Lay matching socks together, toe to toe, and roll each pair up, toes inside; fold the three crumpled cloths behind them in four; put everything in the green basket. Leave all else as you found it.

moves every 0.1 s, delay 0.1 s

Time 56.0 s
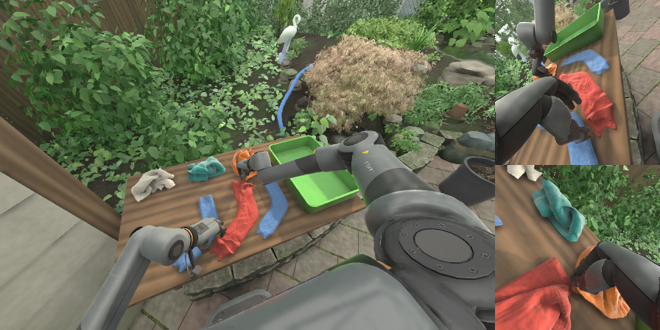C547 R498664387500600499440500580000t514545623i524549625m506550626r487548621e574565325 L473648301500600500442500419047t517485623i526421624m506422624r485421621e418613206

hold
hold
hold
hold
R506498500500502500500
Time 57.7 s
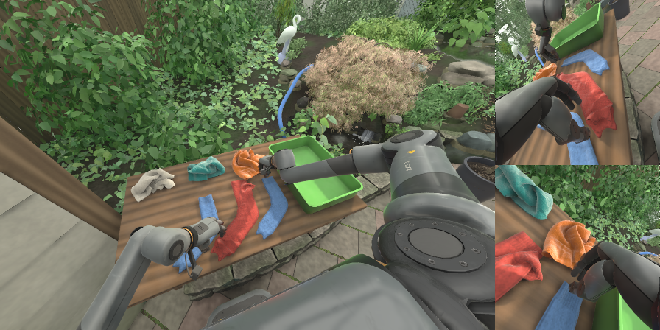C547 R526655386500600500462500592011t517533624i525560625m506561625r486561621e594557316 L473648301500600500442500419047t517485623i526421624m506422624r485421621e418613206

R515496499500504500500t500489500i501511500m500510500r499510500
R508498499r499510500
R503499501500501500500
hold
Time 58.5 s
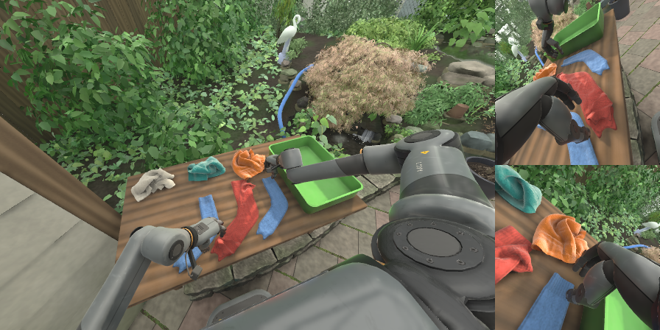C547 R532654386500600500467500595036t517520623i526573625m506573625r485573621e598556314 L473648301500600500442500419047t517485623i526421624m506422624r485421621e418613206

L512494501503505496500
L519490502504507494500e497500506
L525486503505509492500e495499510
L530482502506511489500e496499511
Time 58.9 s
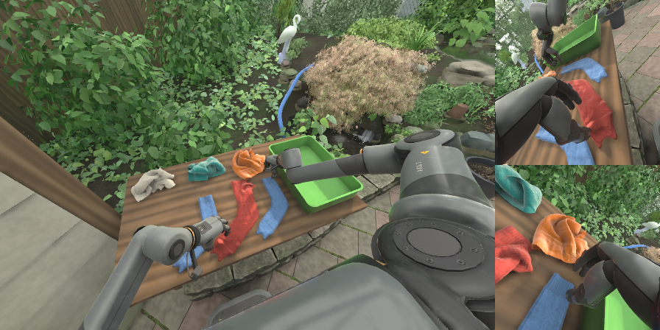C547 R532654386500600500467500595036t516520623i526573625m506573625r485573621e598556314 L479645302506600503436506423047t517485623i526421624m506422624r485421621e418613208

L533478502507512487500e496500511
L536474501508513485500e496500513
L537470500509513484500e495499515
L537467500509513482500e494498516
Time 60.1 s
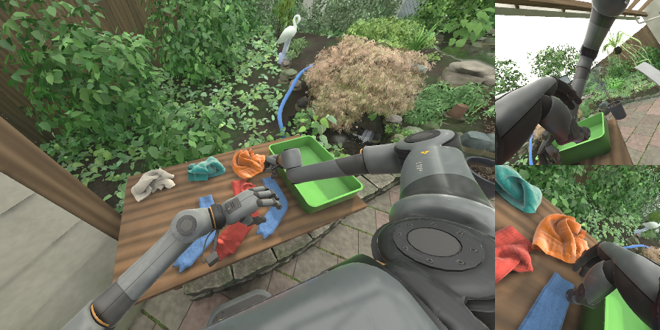C547 R532654386500600500467500594036t516520623i526573625m506573625r485573621e598556314 L520605308574565518445574461047t517485623i526421624m506422624r485421621e411609231

L503501528494491492500e496492520
L500512531492489497500e496491521
L498524531490489501500e496490521
L495534529488488505500
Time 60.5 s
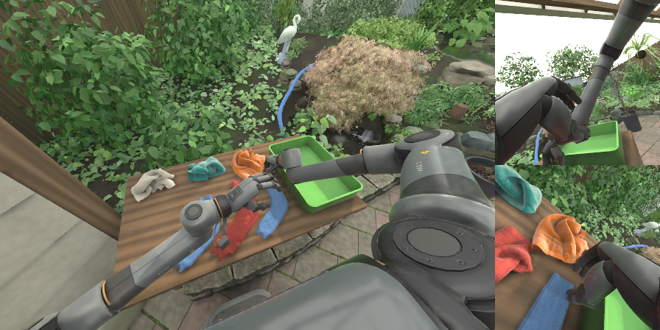C547 R532654386500600500467500595036t516520623i526573625m506573625r485573621e598556314 L522604320579557523460576449047t517485623i526421624m506422624r485421621e409605241

L499533526489487508500e501492519
L508525519490487510500e508496520
L515524510490488513500e513498520
L515527502490490516500e515498519
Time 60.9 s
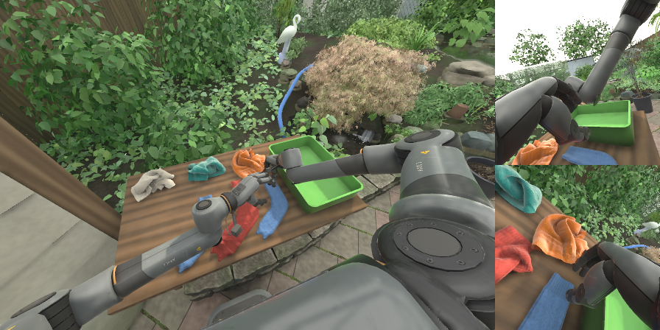C547 R532653386500600500467500595036t516520623i526573625m506573625r485573621e598556314 L522618332567569526463562431047t517485623i526421624m506422624r485421621e410602250

L511531498491493519500e514497519
L506534494490496521500e513497519
L503533490490499521500e513496518
L501531486491501521500e512495516
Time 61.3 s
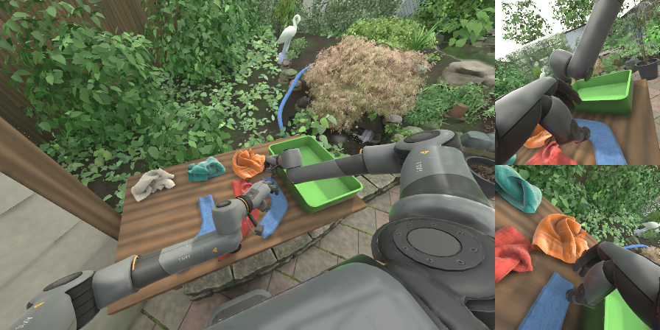C547 R532654386500600500467500595036t516520623i526573625m506573625r485573621e598556314 L526633331543588521458540419047t517485623i526421624m506422624r485421621e416601258

L499528484491502520500e511495514
R500500499 L497524484492503518500e509495512
L496519485493504515500e508496511
L496515486494504513500e507497508
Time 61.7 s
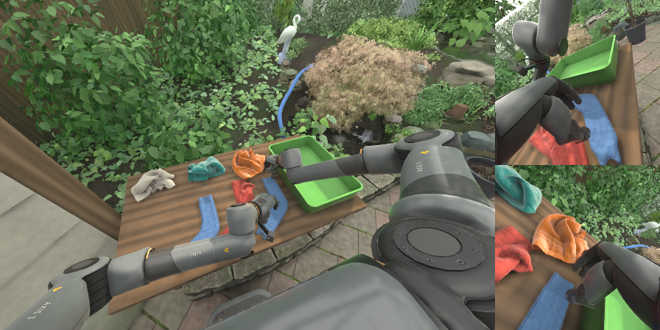C547 R532654386500600500467500595036t516520623i526573625m506573625r485573621e598556314 L524646324516598508447515417047t517485623i526421624m506422624r485421621e420599264

L496510489496503510500
L498507492497502507500
L499504496
hold
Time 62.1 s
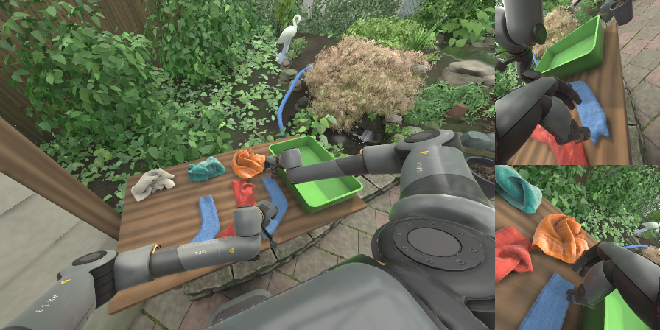C547 R532654386500600500467500595036t516520623i526573625m506573625r485573621e598556314 L522651319501600500442501419047t517485623i526421624m506422624r485421621e423598267

hold
hold
R500504499 L500505499t500499500r500501500
R500509498 L500510499t500494499i500503500m500501500r500503500
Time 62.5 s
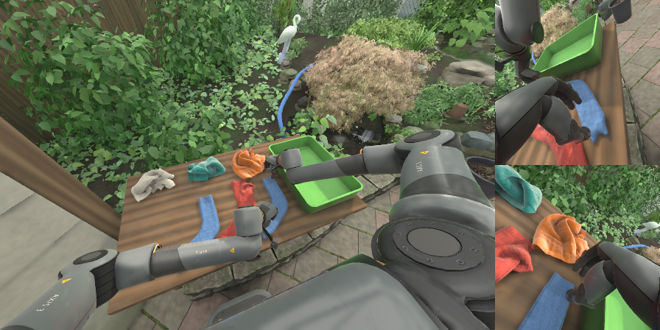C547 R532654386500600500467500595036t516520623i526573625m506573625r485573621e598556314 L522651319500600500442500419047t517485623i526421624m506422624r485421621e423598267

R501513497 L501515499t500497500i500502500m500502500r500502500
R501515498 L501518500t500494500i500503500r500503500
R500516497 L500520500t501484497i499509499m500505499
R500516497 L500519500t500499500i500504500m500504500r500503500
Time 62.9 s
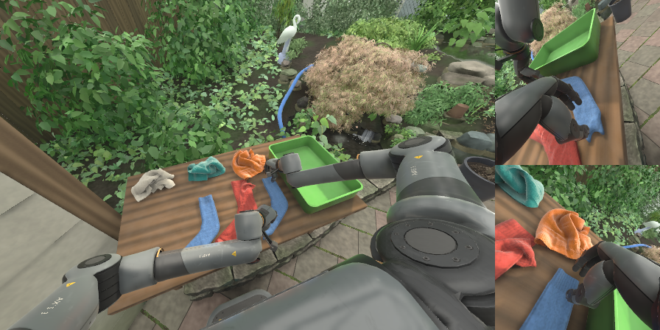C547 R532660385500600500467500595036t516520623i526573625m506573625r485573621e597559314 L522659319500600500442500419040t517480623i526424624m506424624r485424621e424600265

R501514498 L500517499t500496499i500503500m500502500
R500511498 L500514499t500507502i500498501m500501501
R500508499 L500510500
R500505500 L500507500
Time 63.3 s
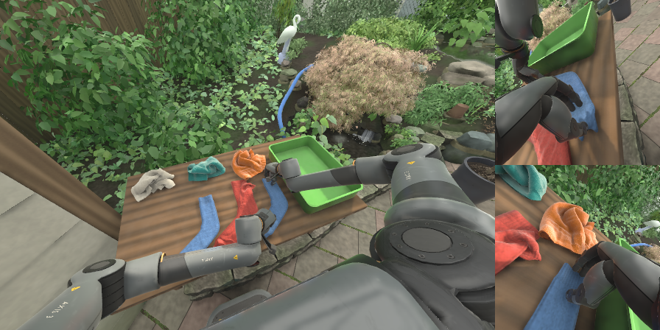C547 R533666384500600500467500595036t517520623i526573625m506573625r485573621e596564313 L522665319500600500442500419033t517476623i526427624m506427624r485426621e426602263

R500504500 L500505499t500502500
R500504500 L500504499
R500503500 L500503500
R500503499 L500503500
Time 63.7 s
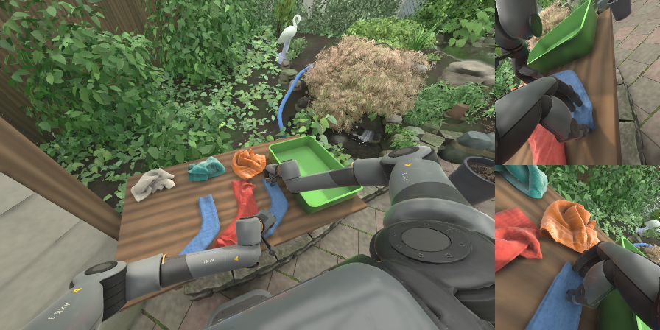C547 R533667384500600500467500595036t516520623i526573625m506573625r485573621e596566313 L522668318500600500442500419036t517479624i526427625m506427625r485426621e427603262

hold
Rm500501500
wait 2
Rt501504500i500498500m500499500r500495500 L500501501t500497500i500501500m500501500r500505500
R501502499t501511498i500494499m500497499r501494500 Lt500490498i500505499m500503499r501506500
R501502498t501517497i499490498m500495499 L501501502t501483497i499509499m500505499
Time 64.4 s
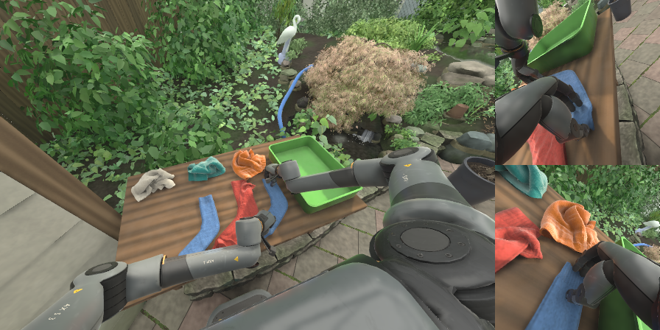C547 R533667384500600501467499595036t517521623i526573625m506573624r485573621e596566313 L523668319501600501442501419036t517479623i526427625m506428625r485427621e427603262

R501502498t501517496i499489498m500494499r500496500 Lt501483496i499510498m500505499r500504500
R501502497t501513497m500495499r500497500 L501501502t501487497i499508498m500505499r500503500
R501501497t501508498i500494499m500495500r500496500 L501501502t501492498i499507499m500505500r500504500
R501501497t500505499i500495499m500496500r500496500 L501500502t500495499m500504500r500504500
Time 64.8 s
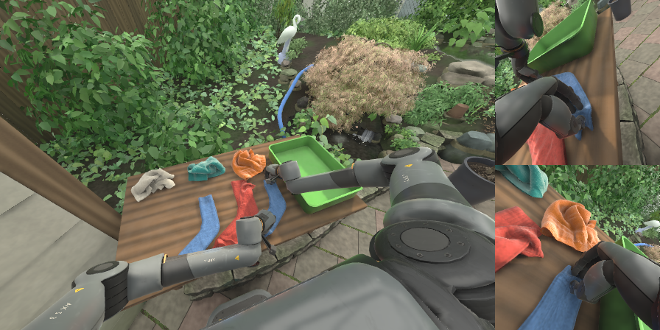C547 R533668383500600500467500595009t518538620i525562623m506567623r486566621e596566313 L523668319500600500442500419010t518462620i525437623m506433623r486434621e427603262

R501501498t500504499m500496500r500496500 L501500502i500504500m500504500r500504500
R501500498t500504499i500496499m500496499r500496500 L501500502t500496499i500504499m500504499r500504500
R501500497t500504499m500497500r500496500 L501500502t500496499i500504499m500504499r500504500
R501501497i500496500m500497500e500497501 L501500502i500504499
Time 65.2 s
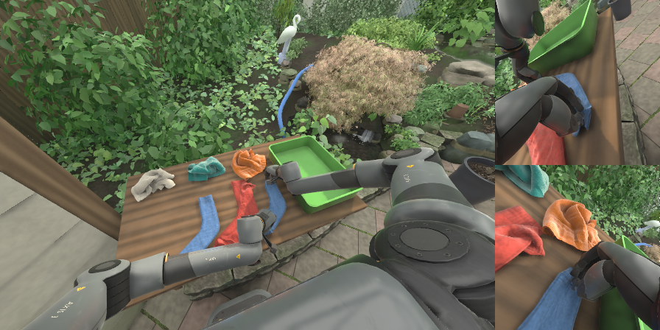C547 R533668382500600500467500595001t518543619i525558622m506562623r486562621e597566312 L524668320500600500442500419001t518457619i525442623m506438623r486438621e428603263

Rt500504499r500498500 L502500502t501496499m500502500r500502500
R500500498t501505499i500495499m500498500r500498500 Li500505499m500502500r500502500
Ri500494499m500498500r500498500 L501500501t501495499r500502500
R500501499t501506498m500497499r500498500 Li500506498m500502500r500502500
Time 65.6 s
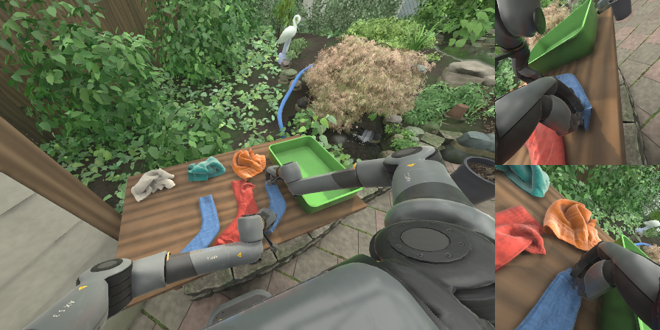C547 R534668381500600500467500595000t518544620i524558623m506559623r486558621e597565312 L524668321500600500442500419000t518456619i525442623m506441622r486441621e429603264

Rt501506498i499493498m500497500r500498500 Lt501494498m500502500r500502500
Rt501507498r500498500 Lt501494498i499507498m500502500
Rm500498500r500498500 Lr500502500
R501501499t501508497i499492497m500497499r500498500 Lt501493498
Lm500502500
Rt501508497 Li499508498r500501500
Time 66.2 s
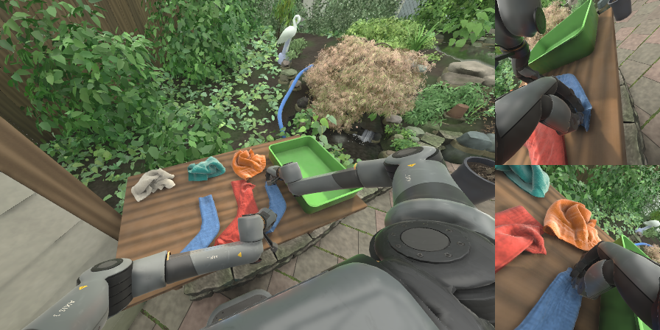C547 R534668381500600500467500595000t517544620i524557624m506557623r487555621e597565312 L524668321500600500442500419000t518456620i524442623m506444623r487445621e429603264

L500501501t501492497
Rr500499500 Lm500502499r500501500
Rm500497499 L500501500t501491497i499508497m500502499r500502500
L500501500
hold
Lt501491496i499509497m500503499
hold
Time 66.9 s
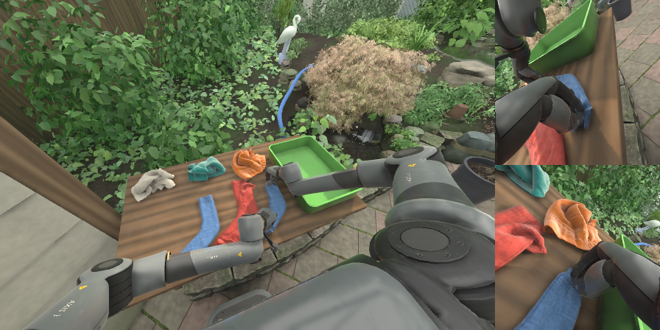C547 R534668381500600500467500595000t517544621i524557623m506556623r487553621e597565312 L524668321500600500442500419000t517456621i524443624m506445623r487447621e429603264

hold
R500499500 L500499500e500495504
R500492500t502509497e500492500 L500492500t502490496e500488504
R500483500e500483500 L500483501e500482501
R500478500e500479500 L500478500e501479500
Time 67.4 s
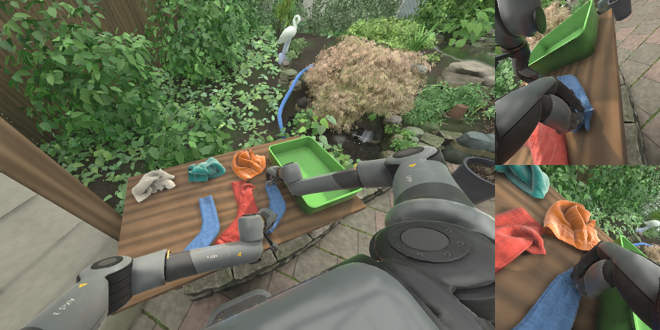C547 R534668381500600500467500595000t517545620i524554623m506556623r487553621e597566312 L524668321500600500442500419000t517456621i524443624m506445623r487447621e429603264

R500480500i499494498m500497499r500499500e499480500 L500480499e501480500
R499486500e499486501 L500486499r500501500e501486500
Le501494500
Rt502508497i499493498
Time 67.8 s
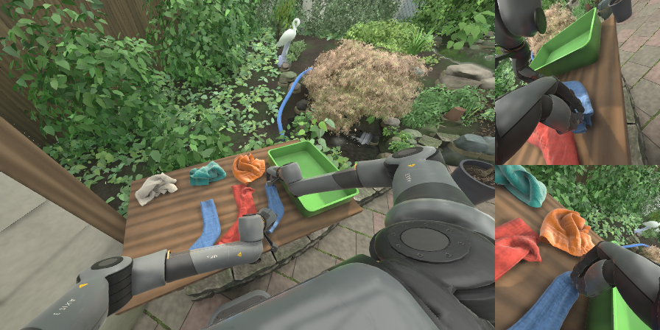C547 R534668381500600500467500595000t517545621i524555623m506556623r487553621e597566312 L524668321500600500442500419000t517456621i524443624m506445623r487448621e429603265

hold
R500499500
Rm500496499r500499500
R500498500t502509496i499493497 L499498500
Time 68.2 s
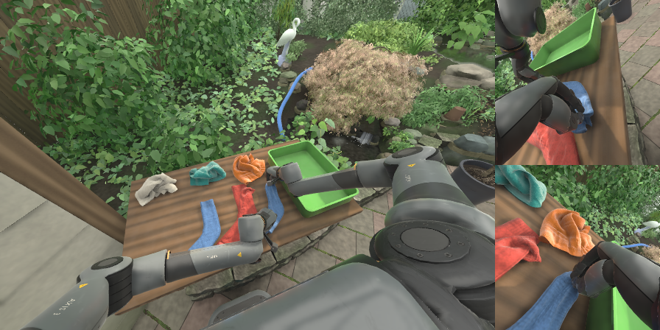C547 R534668381500600500467500595000t517545621i524554624m506556624r487552621e597565312 L524668321500600500442500419000t517456621i524443624m506445623r487448621e429602264

R498494499 L498494500
R496489498i499492497 L497488499
R495483497 L495483497
R494479496 L493480496
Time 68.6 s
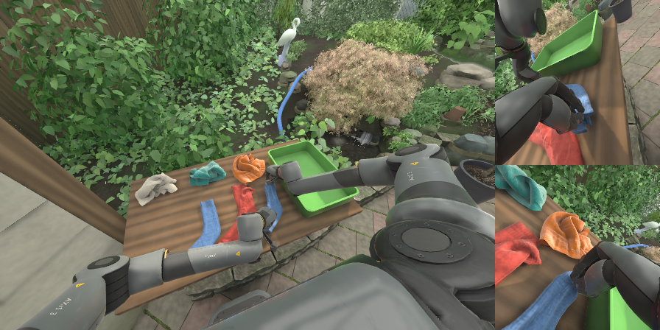C547 R532665380500600500467500594000t517545621i524554623m506555624r487551621e597564312 L523665321500600500442500419000t517456621i524443624m506445623r487448621e428602264

R493478496 L492478496
R492479496 L491478496
R490481495 L491480495
R488484494 L489484494
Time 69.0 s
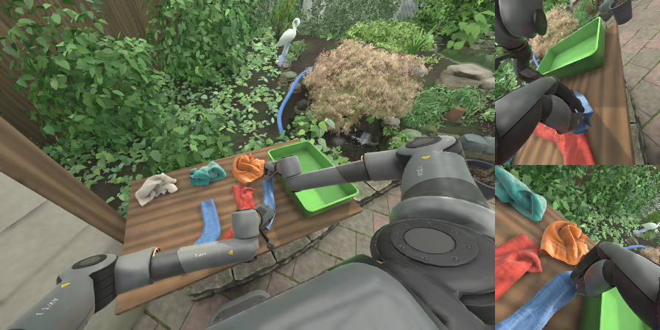C547 R529655379500600500467500595000t517545621i524554624m506555624r487551621e599558312 L520655319500600500442501419000t517456621i524443624m506445623r487448621e422599265

R484488491 L484488491
R478490488 L478491488
R472492484e491500507 L472492484e472491488
R467494481 L467493481
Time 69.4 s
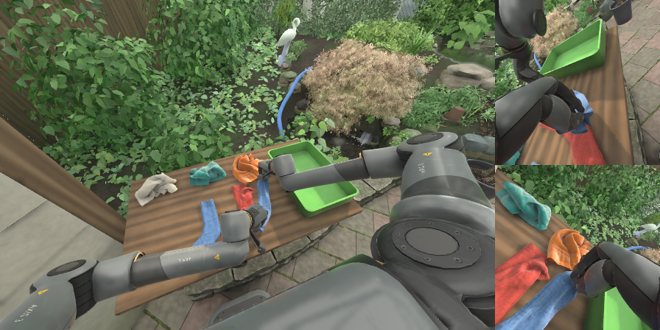C547 R521650374500600500468500595000t517545621i524554624m506555624r487551621e598556313 L512650315500600500442501419000t517456621i524443624m506445623r487448621e414597262

R465495480 L465495481
R466497481 L466498482
R468498483 L468499484499501501500
R468500485e481510510 L469500484
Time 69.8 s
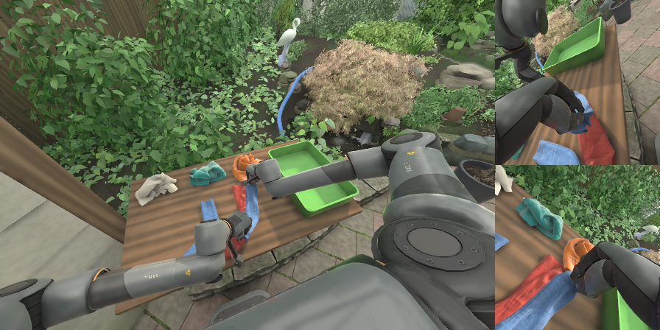C547 R507648366500600500467500595000t517545621i524554624m506555624r487551621e593559317 L497648307500600500442501419000t517456621i524443624m506445623r487448621e401593253

R467501486e478509511 L467501485
R466501485e477510510 L465502485
R466501484 L464501484
R465501484 L465501484
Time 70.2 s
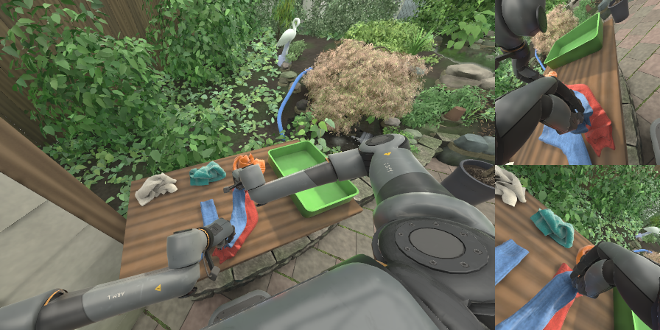C547 R492649359500600500467500595000t517545621i524554624m506555624r487551621e584564321 L482649300500600500441500419000t517456621i524443624m506445623r487448621e390586241

R466502485 L466502485
R468502487e473510506 L468503486500500500500e484476474
R470502488e474508506 L470503487e487476477
R473503488 L472504488e490478479
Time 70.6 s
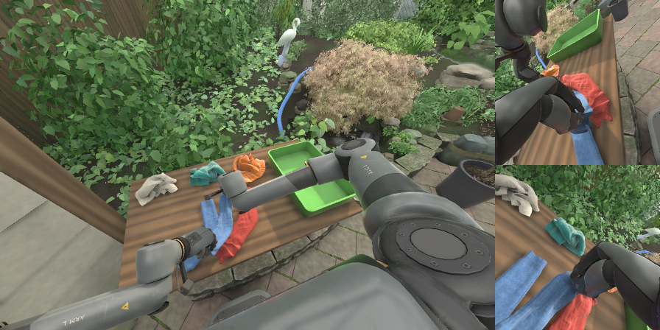C547 R477650353500600500468500595000t517545621i524554624m506555624r487551621e573569324 L468650294500600500441500419000t517456621i524443624m506445623r487448621e382576229

R477503489 L476504490
R481503492 L481503492
R487504494 L486504494
R492504497 L491504496
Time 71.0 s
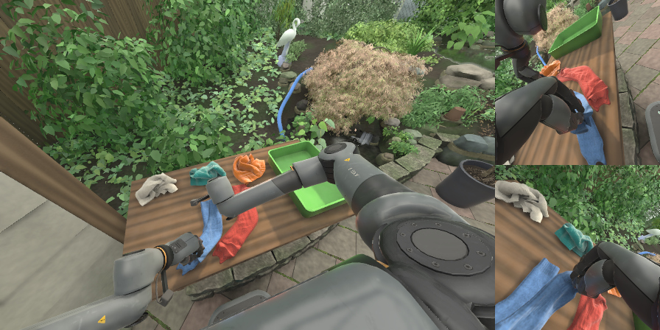C547 R468651349500600500468500595000t517545621i524554624m506555624r487551621e563573325 L458651290500600500441500419000t517456621i524443624m506445623r487448621e378568221

R495506498 L495507498
R498509500 L498509499
R499512500 L500512500
R500514500 L500514501
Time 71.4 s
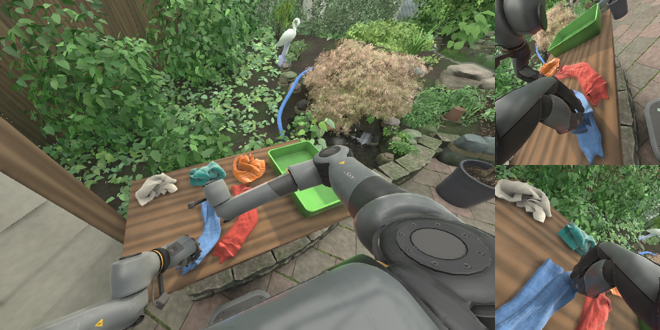C547 R466654349500600500468500595000t517545621i524554624m506555624r487551621e561575324 L456654289500600500441500419000t517456621i524443624m506445623r487448621e378568219

R500514500 L499514501
R499513500 L499513500
R497511500 L497511500
R495509501e492502500 L494509501
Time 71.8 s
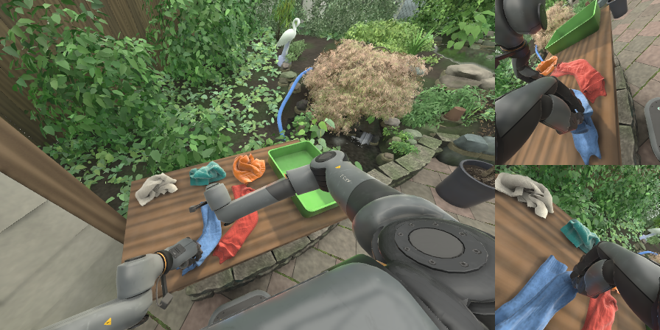C547 R465660349500600500468500595000t517545621i524554624m506555624r487551621e559579323 L455661289500600500441500419000t517456621i524443624m506445623r487448621e379572219

R491507501 L492507501
R489507502 L489507502
R488507502 L488507502
R489506502 L488507502
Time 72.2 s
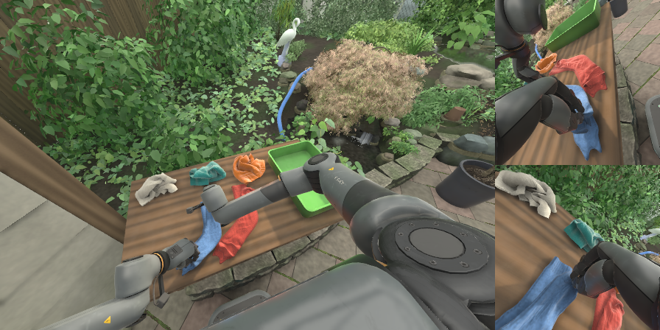C547 R462664349500600500467500595000t517545621i524554624m506555624r487551621e555580323 L452664290500600500441500419000t517456621i524443624m506445623r487448621e379572218

R489506502 L489506502
R489506502 L489506502
R489506502 L488506502
R489506502 L489506502
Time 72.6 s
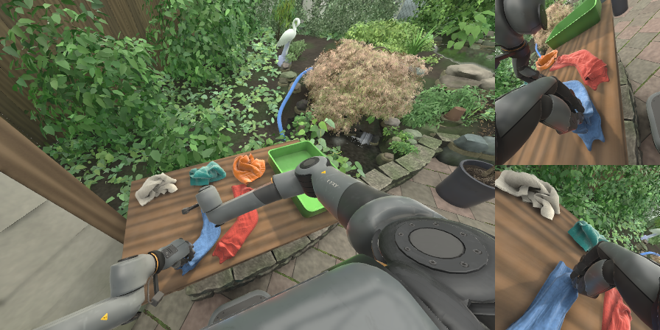C547 R457667350500600500468500595000t517545621i524554624m506555624r487551621e549582321 L447667291500600500441500419000t517456621i524443624m506445623r487448621e379571218

R492506501 L491506502
R495506500 L495507501
R498508500 L498508500
R500510500 L500509500
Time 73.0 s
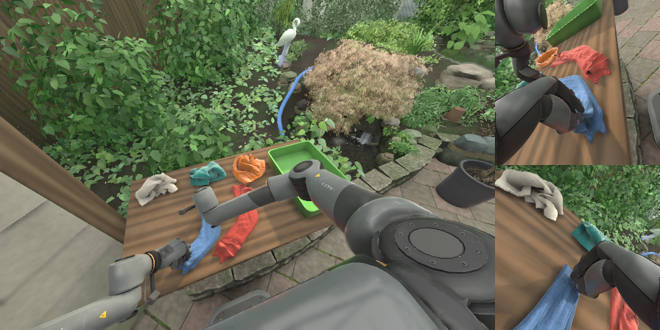C547 R453669351500600500468500595000t517545621i524554624m506555624r487551621e545584320 L443670291500600500441500419000t517456621i524443624m506445623r487448621e379571218

R501511500 L501510500
R501511500 L501511500
R501509500e497501499 L501509500
R501507500 L501507499
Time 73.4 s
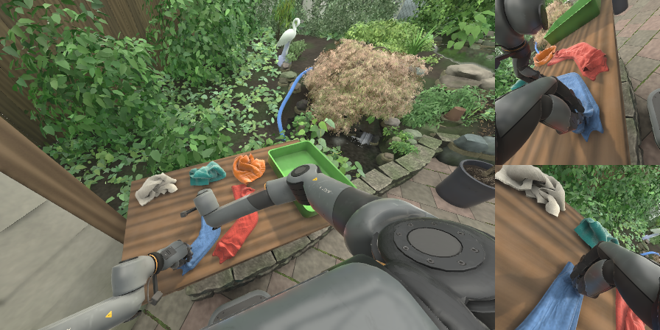C547 R454674351500600500468500595000t517545621i524554624m506555624r487551621e544587318 L444674291500600500441500419000t517456621i524443624m506445623r487448621e380574218

L501504500
L500502500
hold
hold
R500500501
